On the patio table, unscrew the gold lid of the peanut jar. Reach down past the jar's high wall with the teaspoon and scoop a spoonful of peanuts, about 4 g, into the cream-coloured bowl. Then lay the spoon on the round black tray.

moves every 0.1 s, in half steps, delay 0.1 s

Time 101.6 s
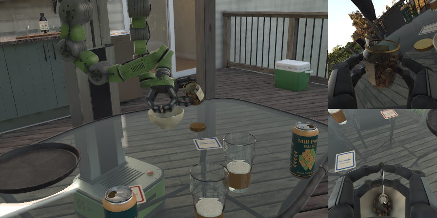C519 R498604545494574432401503512004t518489630i518509631m482509631r482491631e431577611 L533604600583514446449558437066t519541646i518459646m482458646r482540646e469587710

hold
hold
hold
hold
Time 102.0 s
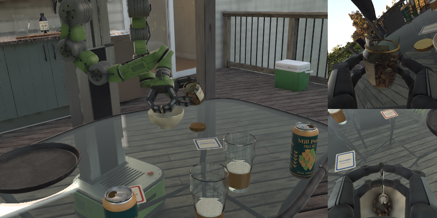C519 R498604545494574432401503512004t518489630i518509631m482509631r482491631e431577611 L533604600583514446449558437066t519541646i518459646m482458646r482540646e469587710

hold
hold
hold
hold
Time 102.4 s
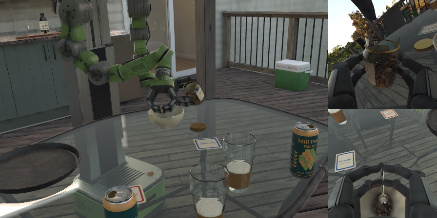C519 R498604545494574432401503512004t518489630i518509631m482509631r482491631e431577611 L533604600583514446449558437066t519541646i518459646m482458646r482540646e469587710

hold
hold
hold
hold
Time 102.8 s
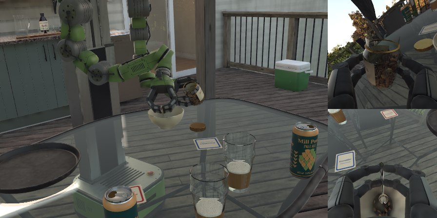C519 R498604545494574432401503512004t518489630i518509631m482509631r482491631e431577611 L533604600583514446449558437066t519541646i518459646m482458646r482540646e469587710

hold
hold
hold
hold
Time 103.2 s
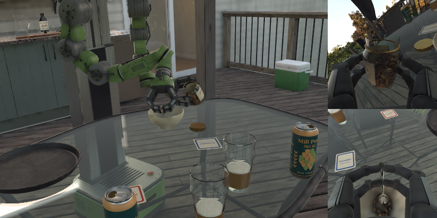C519 R498604545494574432401503512004t518489630i518509631m482509631r482491631e431577611 L533604600583514446449558437066t519541646i518459646m482458646r482540646e469587710

hold
hold
hold
hold
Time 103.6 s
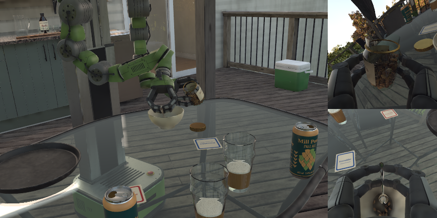C519 R498604545494574432401503512004t518489630i518509631m482509631r482491631e431577611 L533604600583514446449558437066t519541646i518459646m482458646r482540646e469587710

hold
hold
hold
hold
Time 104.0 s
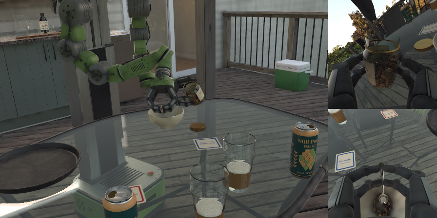C519 R498604545494574432401503512004t518489630i518509631m482509631r482491631e431577611 L533604600583514446449558437066t519541646i518459646m482458646r482540646e469587710

hold
hold
hold
hold
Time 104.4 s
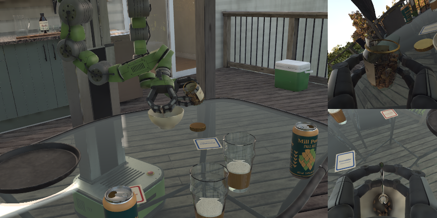C519 R498604545494574432401503512004t518489630i518509631m482509631r482491631e431577611 L533604600583514446449558437066t519541646i518459646m482458646r482540646e469587710

hold
hold
hold
hold
